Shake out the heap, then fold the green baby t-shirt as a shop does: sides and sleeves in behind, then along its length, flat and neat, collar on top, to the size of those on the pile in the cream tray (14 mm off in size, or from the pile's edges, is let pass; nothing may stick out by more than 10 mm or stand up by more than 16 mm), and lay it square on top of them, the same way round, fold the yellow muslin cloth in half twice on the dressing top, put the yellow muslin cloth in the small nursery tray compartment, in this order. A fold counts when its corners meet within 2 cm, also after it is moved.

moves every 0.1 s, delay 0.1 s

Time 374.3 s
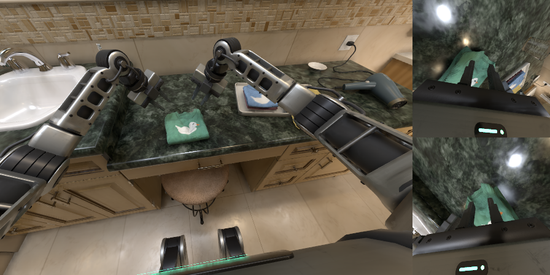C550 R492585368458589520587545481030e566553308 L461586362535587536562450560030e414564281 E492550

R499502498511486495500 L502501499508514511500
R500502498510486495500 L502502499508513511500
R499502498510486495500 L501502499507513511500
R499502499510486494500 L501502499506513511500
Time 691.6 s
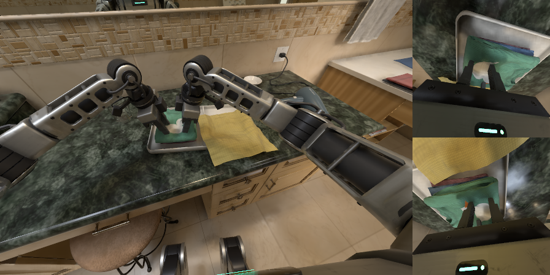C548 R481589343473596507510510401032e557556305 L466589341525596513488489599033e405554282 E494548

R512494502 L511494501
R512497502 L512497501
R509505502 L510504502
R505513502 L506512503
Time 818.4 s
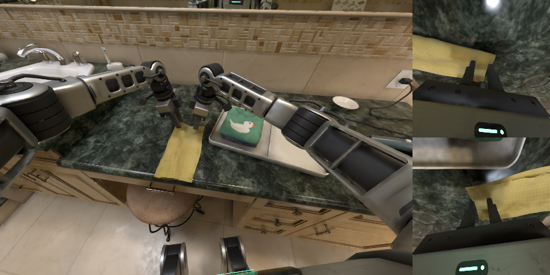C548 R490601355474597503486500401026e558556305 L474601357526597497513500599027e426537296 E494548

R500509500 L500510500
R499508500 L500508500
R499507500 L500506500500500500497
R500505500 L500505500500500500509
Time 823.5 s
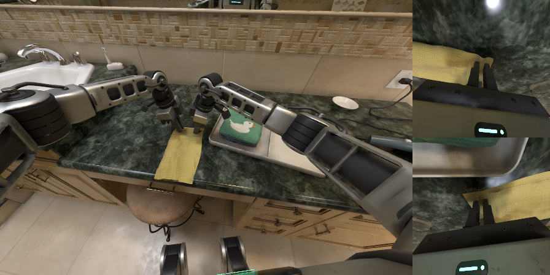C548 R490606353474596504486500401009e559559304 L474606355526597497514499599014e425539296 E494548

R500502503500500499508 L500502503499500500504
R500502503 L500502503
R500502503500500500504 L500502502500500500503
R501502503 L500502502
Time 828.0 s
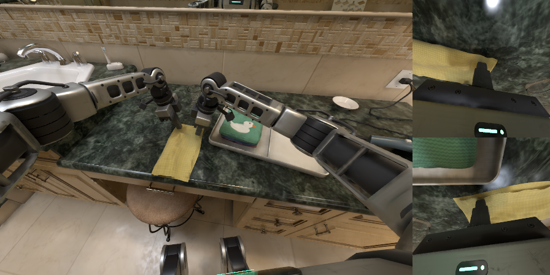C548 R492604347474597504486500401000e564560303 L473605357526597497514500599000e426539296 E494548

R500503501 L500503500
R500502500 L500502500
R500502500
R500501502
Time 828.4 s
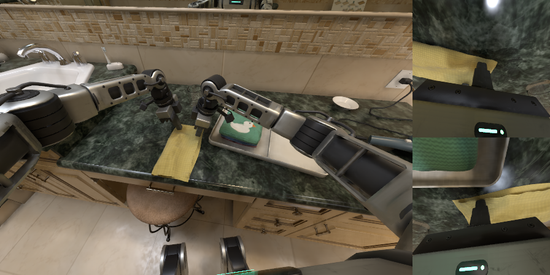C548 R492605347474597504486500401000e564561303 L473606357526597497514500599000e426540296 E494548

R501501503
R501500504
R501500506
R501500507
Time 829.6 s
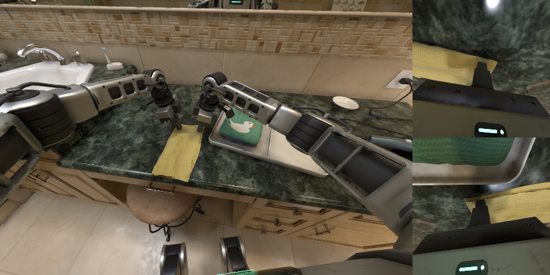C548 R494606354474597504486500401000e561558304 L473606357526597497514500599000e426540296 E494548

R500501502
R500501502
R500501501
R500501501
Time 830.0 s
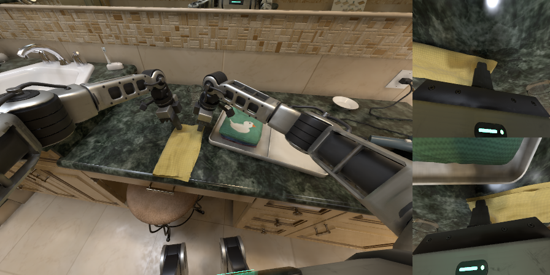C548 R494606355474597504486500401000e561558304 L473606357526597497514500599000e426540296 E494548

R500502501
hold
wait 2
R500499500 L500498500
R500495499 L500494499
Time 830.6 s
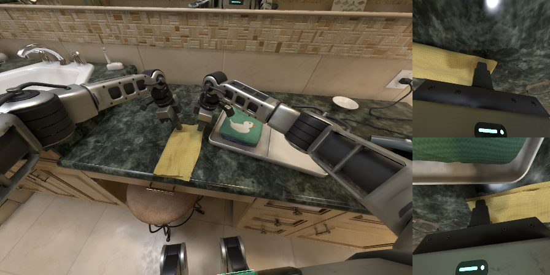C548 R494606355474597504486500401000e561558304 L473606357526597497514500599000e426540296 E494548

R500492499 L500491499
R500490499 L500490499
R500492498 L500491499
R500493497 L499493497
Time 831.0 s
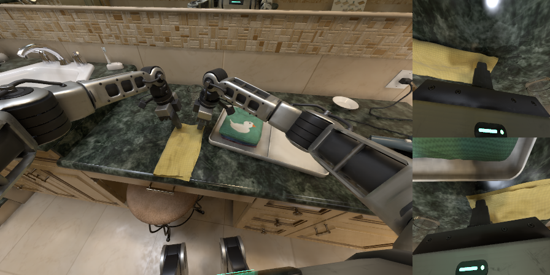C548 R494602355474597504486500401000e561557305 L473602357526597497514500599000e424538296 E494548

R499495493 L499496492
R498497488 L498498487
R497499481 L496499479
R495500474 L494499471
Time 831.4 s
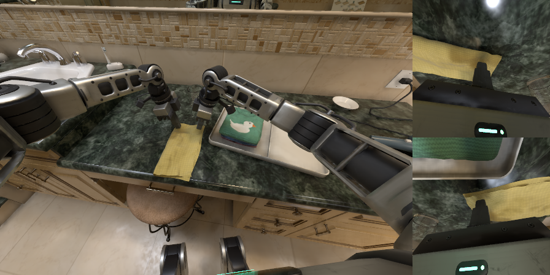C548 R493600351474597504486501401000e564558304 L472601352526597497514499599000e417536293 E494548

R494500469 L492499465
R493499467 L492499463
R493499467 L493499462
R494499468 L494499463499500500500
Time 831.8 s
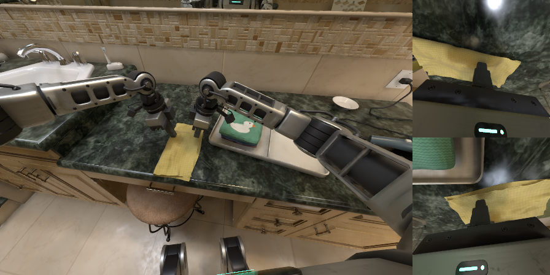C548 R490600338474597504486501401000e567561302 L469600337526597497514499599000e404535287 E494548

R495500472 L494500468
R496500478 L494500474
R497501483e499508496 L496501480
R497502487e497510495 L497501484
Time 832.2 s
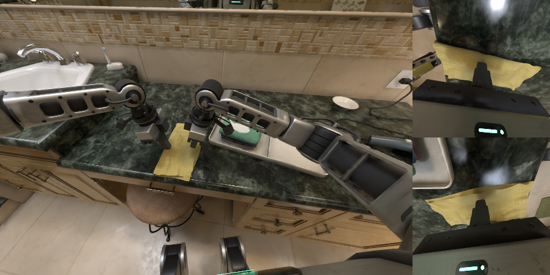C548 R488600327474597504486501401000e568564300 L466600325526597497513500599000e397534281 E494548

R497503490e496512494 L498502487
R498504491e496513493 L497503489
R499504493e496511493 L498503491
R499503495e497508495 L498502493
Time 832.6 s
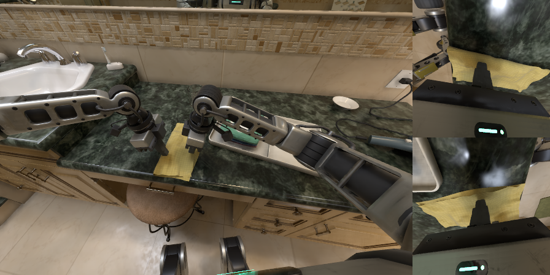C548 R487601322474597504486500401000e567569297 L465601319526597497514500599000e394534279 E494548

Re498504497 L499502496
R500501499 L500501498
hold
hold
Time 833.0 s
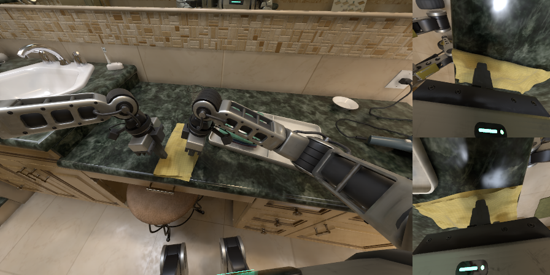C548 R487602321474597504486500401000e566571296 L465602318526597497513500599000e393535278 E494548

R499500496e498505498 L500502500
R499501493e496510494 L500504500
R499502490e494513491 L500506499
R498502488e494514490 L500507499
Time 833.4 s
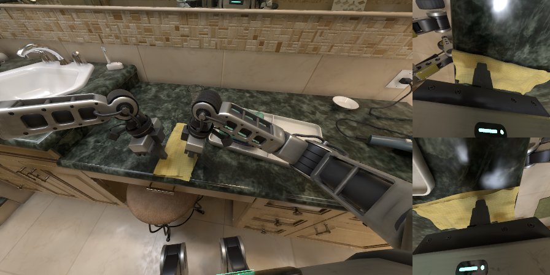C548 R487603319474597504486500401000e565574294 L465603318526597496514500599000e393535278 E494548

R498502488e493514489 L500507500
R498502488e493513489 L500506500
R499502489e495511491 L500505499
R499503491e496509492 L500504499
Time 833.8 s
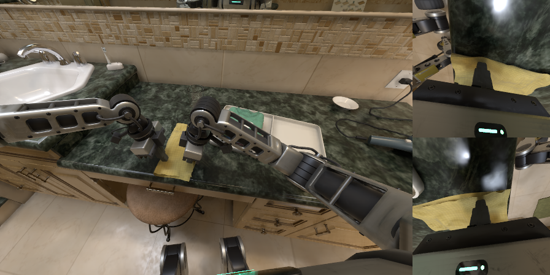C548 R486603314474597504486500401000e563580290 L465606317526597496514500599000e394536278 E494548

R499502494e497506494 L500502500
R499503494e498504496
R499503496e499504497
R499503496e499504497
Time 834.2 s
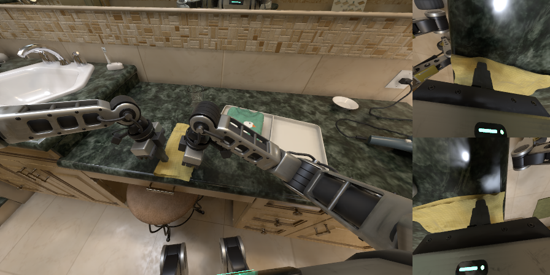C548 R486605311474597504486500401000e562582288 L465606317526597497514500599000e394536278 E494548

R500502496e499503497
R500502496e499503496
R499501497e498503496
R499501496e497504496
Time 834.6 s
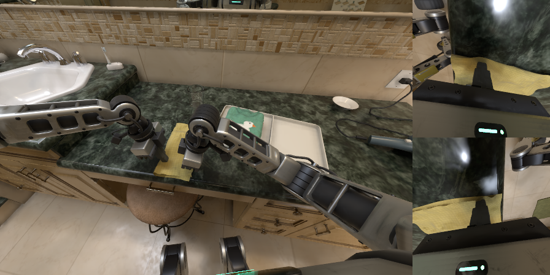C548 R485605310474597504486500401000e561583286 L465606317526597497514500599000e394536278 E494548

R500500495e497504496
R500500495e497504496
R499500495e497504496
R499501494e497504495
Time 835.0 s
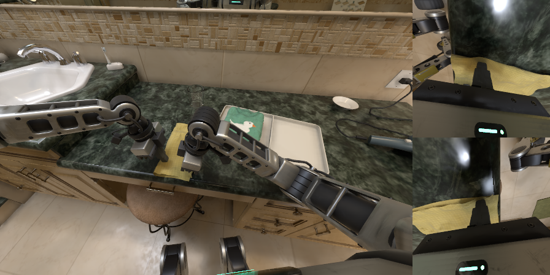C548 R485605307474597504486500401000e560585284 L465606317526597497514500599000e394536278 E494548

R499501495e497504495
R499500495e497504496
R499500495e497503496
R500500496e498503496
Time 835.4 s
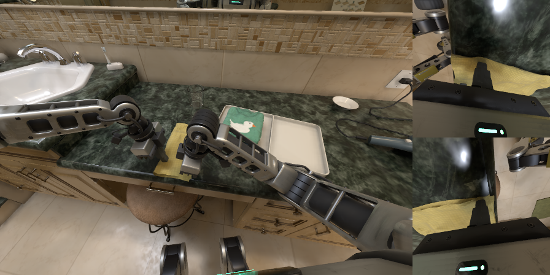C548 R485605305474597504486500401000e559587282 L465606317526597497514500599000e394536278 E494548

R500500496e498502497
R499501497e498502498
hold
hold
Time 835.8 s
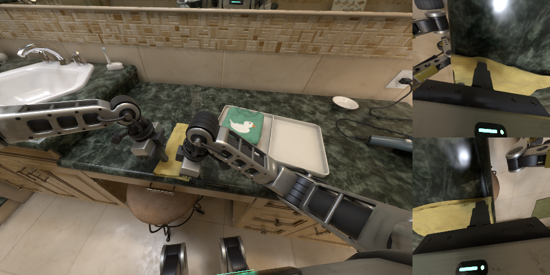C548 R485606304474597504486500401000e558588281 L465606317526597497514500599000e394536278 E494548

R500500500
hold
R500499500
R500496501
R500493501
R500492502
R500493504
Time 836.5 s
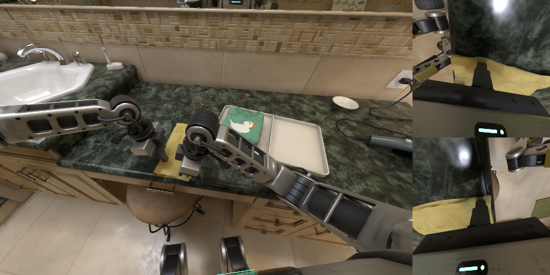C548 R485604304474597504486500401000e558587282 L465606317526597497514500599000e394536278 E494548

R500496510
R500499515
R500500521
R501500525
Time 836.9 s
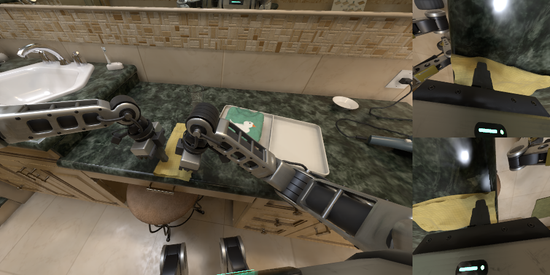C548 R485602309474597504486500401000e557585285 L465606317526597497514500599000e394536278 E494548

R501501523
R501501518
R501501511
R501502506500500500500
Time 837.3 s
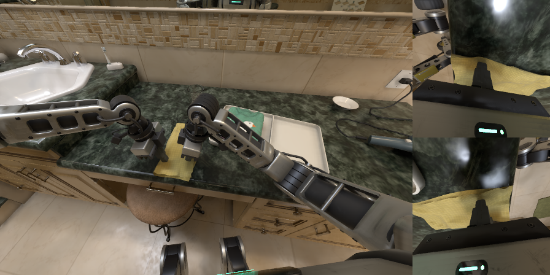C548 R485602318474597504486500401000e557582287 L465606317526597497514500599000e394536278 E494548

R501504503
R500506502
R500507502
R500506502
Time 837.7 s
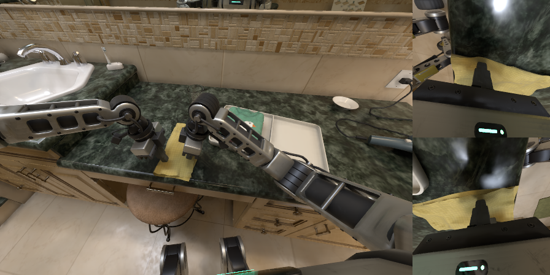C548 R485604319474597504486500401000e557583287 L465606317526597497514500599000e394536278 E494548

R500505501
R500503500
R500502500
hold
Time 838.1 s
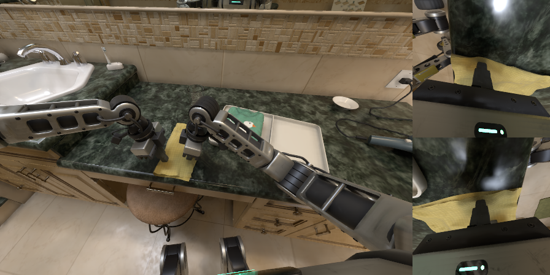C548 R485606319474597504486500401000e558583287 L465606317526597497514500599000e394536278 E494548

L500501499
R500501499
R500501497 L499501497
R500501496 L499501496
R499501495 L499501495
R499501494 L499501494
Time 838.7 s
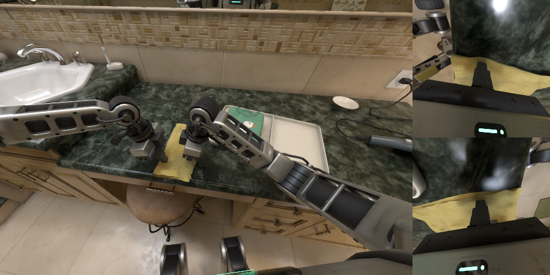C548 R485606318474597504486500401000e558583286 L465606316526597497514500599000e393536277 E494548

R499501493 L499501493
R499501493 L499501493
R499501493 L499501493
R499501492 L499501492e496495497
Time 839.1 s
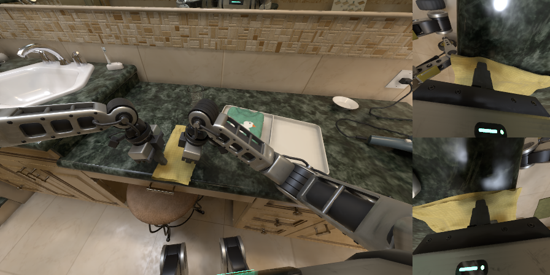C548 R485606316474597504486500401000e558584285 L464606314526597497514500599000e392536276 E494548

R499501492 L499501492e498496498
R499501492 L499501492
R498501493 L499501492
R499501493 L498501493
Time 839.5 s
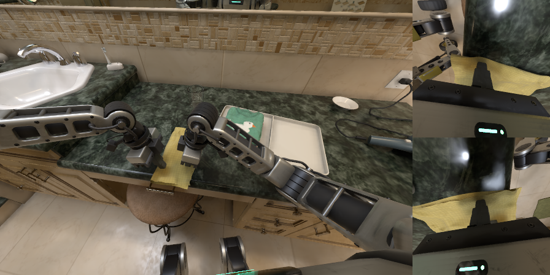C548 R484606312474597504486500401000e558585284 L464606310526597497514500599000e390536275 E494548

R499501493 L499501494
R499501494 L499501494
R499501495 L499501495
R499501496 L499501496
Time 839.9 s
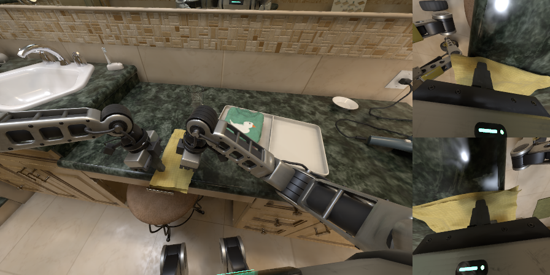C548 R484606310474597504486500401000e558586283 L463606308526597497514500599000e389536274 E494548

hold
hold
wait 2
R500499500 L500499499
R500493500e498494498 L500492499e500491500
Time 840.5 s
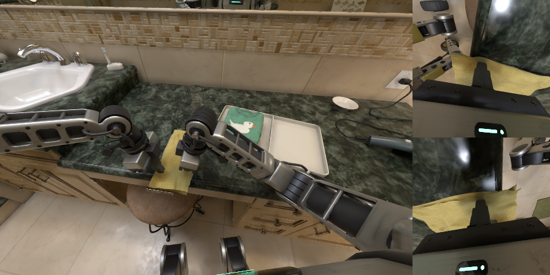C548 R484606309474597504486500401000e558586283 L463606307526597497514500599000e389536273 E494548

R500485500e498486498 L500484500e500483500
R500481500e499481499 L500481501e500480501
R500485500e500485500 L500486501e500485500
Re500492500
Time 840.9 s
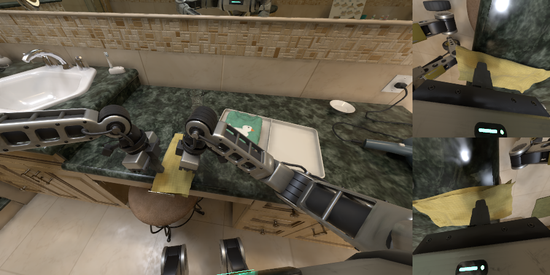C548 R484606309474597504486500401000e557587283 L463606307526597497514500599000e389535273 E494548

hold
hold
L500499500
hold
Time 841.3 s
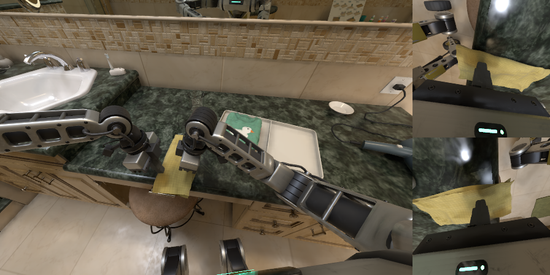C548 R484606309474597504486500401000e557587283 L463606307526597496514500599000e389535273 E494548

R500499501500500500510 L500499500500500500510
R502496502500500500508 L497496499500500500508
R504492503500500500505 L493492499500500500504
R506489504 L490489499
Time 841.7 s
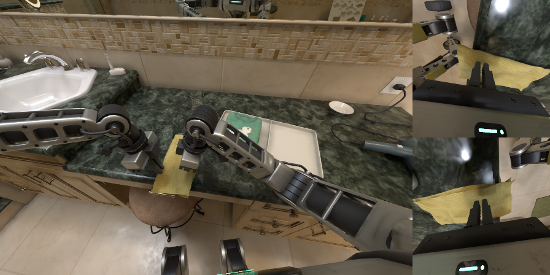C548 R485605310474597504486500401006e557586283 L462605307526597496514500599014e388534272 E494548

R506488504500500500516 L488488498500500500506
R506488504 L488489497
R505489503500500500520 L487492497500500500504
R504492503 L486496498501500500500
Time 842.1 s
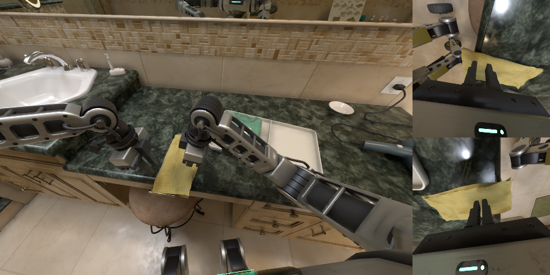C548 R487600311474597504486500401015e558584285 L457600306526597497514500599024e384532268 E494548

R504494503500500500515 L486499497503501499504
R503495502 L485501496505502497500
R502495502500500500503 L484501495507502496503
R502495502 L484500495509502495500
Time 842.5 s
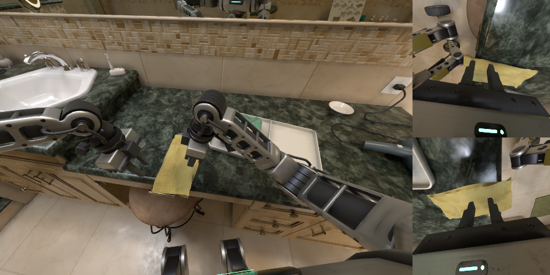C548 R489597312474597504486500401033e559583286 L450600304529596503516492598031e379532259 E494548

R503495502 L483500494511503494503
R503496501 L482500494512503494500
R502496501500500500505 L482500494514503494503
R502496501 L482500494515504493500
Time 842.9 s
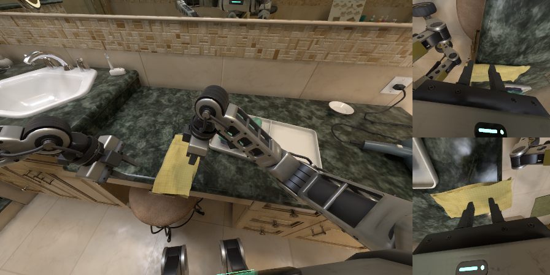C548 R490595313474597504486500401038e559583287 L443600302538591518518473595037e373533242 E494548

R502496501 L482500494515504493500
R501497501 L483500494515503493500
R501497502500500500504 L484500494515503493504
R501497502 L484499494515503494500
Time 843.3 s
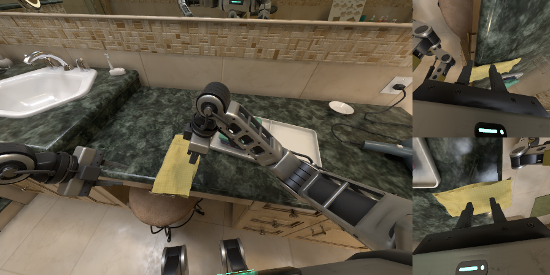C548 R490594314474597504486500401042e559582288 L435600299549580535519451585041e370531224 E494548

R502497501 L484499494515503495500
R502498501 L486499494513502495500
R501498501 L487499496512502496503
R501498501 L489499496510502497500
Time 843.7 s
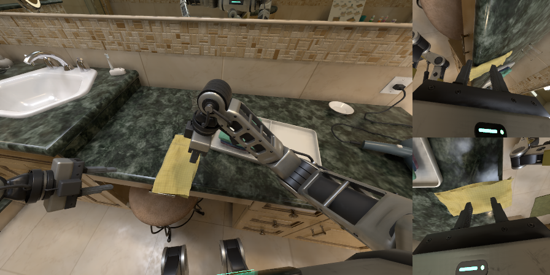C548 R491593314474597504486500401042e559582288 L429599297555568549517434573044e371529212 E494548

R501498500500500500503 L491499497508501498500
L495499499505501499500
hold
hold
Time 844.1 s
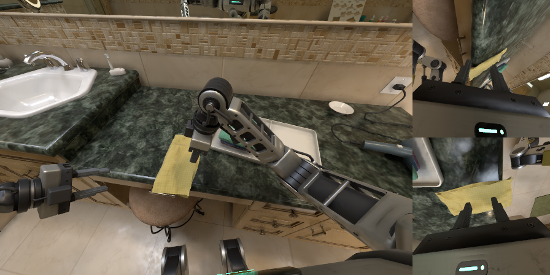C548 R491592314474597504486500401045e559581288 L427599296557562553516428567044e372528209 E494548

hold
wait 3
R498500499500498501500
R494500498501495503500
R490500496501493504500
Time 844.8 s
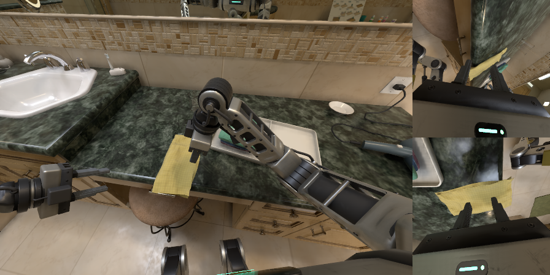C548 R491592314473596503488500401045e559582288 L427599296557563553517428567044e372528209 E494548

R486499493502490506500e502500500
R482498491502487509500e504499500
R479497489503484511500e504500500
R476496486504482513500e504501499
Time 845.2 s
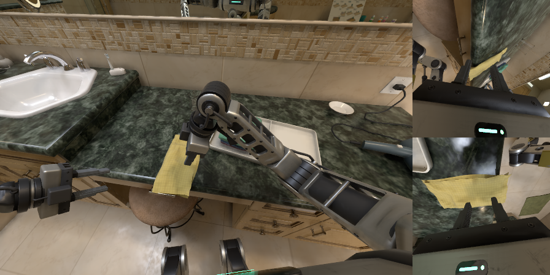C548 R484592311463593501505503400045e560582288 L427599296557563553517428567044e372528209 E494548

R473493482504480515500e504501499
R471490478505478517500e505500499
R470488475506477520500e506501498
R470485473506477522500e507501498
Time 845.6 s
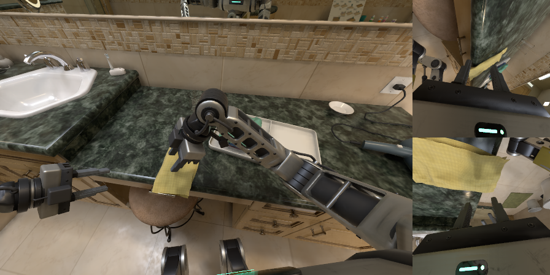C548 R472588302443582493533514407045e562582288 L427599296557563553517428567044e372528209 E494548

R470481470506477524500e507501498
R472477468507478526500e507501498
R474474467508481528500e508501498
R478470467508483530500e508501498
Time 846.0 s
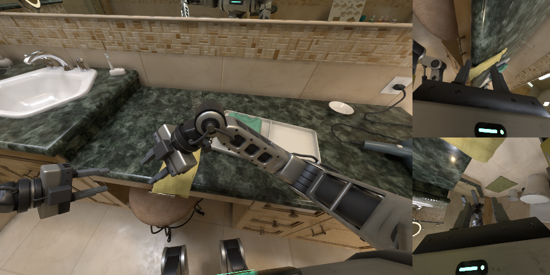C548 R460580289422559477552539424045e565582287 L427599296557563553517428567044e372528209 E494548

R481466469507486531500e508501497
R485464473507490532500e508501497
R489462478507494532500e509501497
R492462485506499531500e509501497
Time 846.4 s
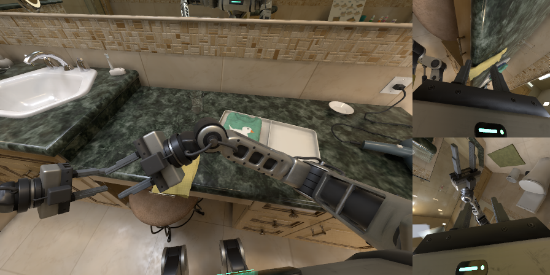C548 R452565277409523466540569439045e568582286 L427599296557563553517428567044e372528209 E494548

R496463492505504530500e509500497
R499466499504509528500e509500497
R503470507504513525500e509500497
R505475513503517521500e509500497
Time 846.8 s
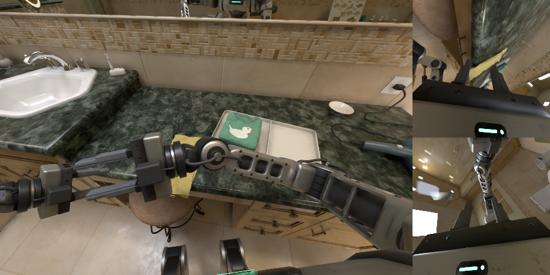C548 R451550274405485474502582443045e572582285 L427599296557563553517428567044e372528209 E494548

R508481519501520516500e509499498
R510488524500522511500e510498499
R512495527500524507500e510497500
R513504530499525501500e509496500
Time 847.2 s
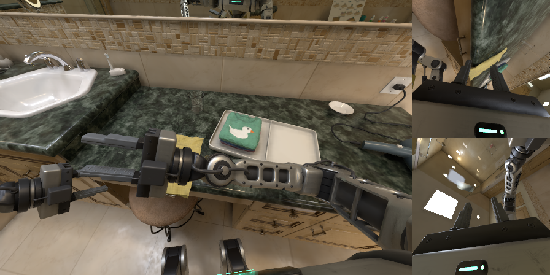C548 R454543283406465502469580449045e576581285 L427599296557563553517428567044e372528209 E494548

R514511530498525497500e509496500
R516520529498525492500e509496500
R517526527499523489500
R519530524499521485500
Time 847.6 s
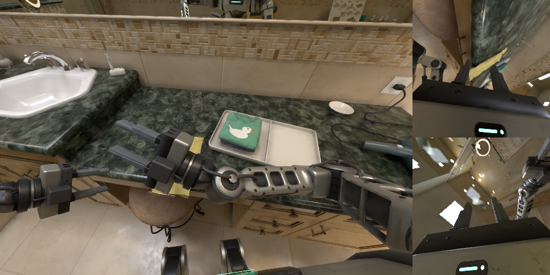C548 R461550295411472537458582461045e580579285 L427599296557563553517428567044e372528209 E494548

R520532521498520483500
R521534517498518481500
R522534514498515481500
R522533510498513481500
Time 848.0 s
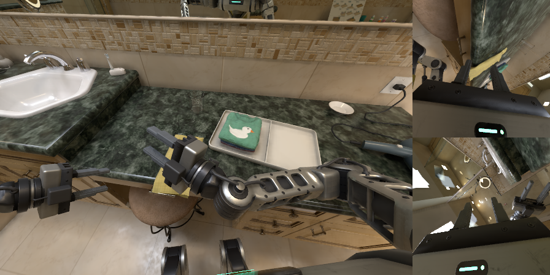C548 R470564303420495560471591469045e584577285 L427599296557563553517428567044e372528209 E494548

R522531507499511481500
R520527504499508482500e504496501
R519524503498507484500e504495502
R516520502498506487500e503497501
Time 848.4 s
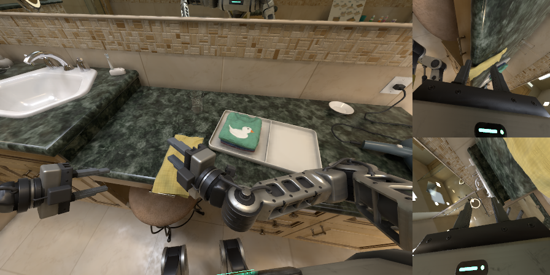C548 R479576306432517571492595470045e586576285 L427599296557563553517428567044e372528209 E494548

R513516500499504489500
R510511500499503492500
R506507500499502495500
hold
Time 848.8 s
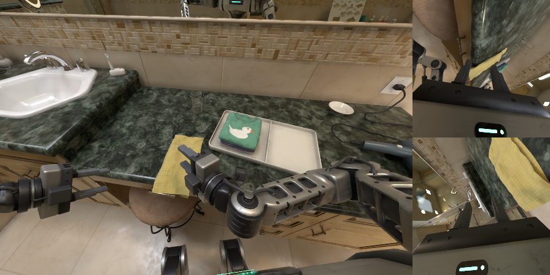C548 R484583306439527575504595469045e587576284 L427599296557563553517428567044e372528209 E494548

hold
R500501500500500500503 L501501499500500500503
R500504498497501500500 L505502499
R500507496494503499504 L510502499501500500504
